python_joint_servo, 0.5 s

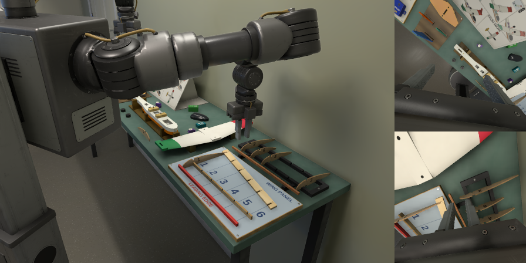R joints 105 52 -120 108 -70 3 94, 479 -388 72, 0 0 -100, 77 -64 0, 24. L joints 123 11 -129 70 -72 41 144, 624 200 275, 0 0 -100, 0 -100 0, 110. Torso joints 762. Base. Camera -375 -668 548, 78 42 -46, 47 -88 0
right.servo_j([1.826, 0.905, -2.092, 1.883, -1.222, 0.055, 1.640])
right.gripper.move(0.024)
left.servo_j([2.149, 0.189, -2.255, 1.217, -1.253, 0.720, 2.516])
left.gripper.move(0.110)
torso.move(0.762)
base.move(0.000, 0.000, 0.000)

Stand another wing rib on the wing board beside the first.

right.servo_j([1.759, 0.896, -1.998, 1.723, -1.280, 0.072, 2.572])
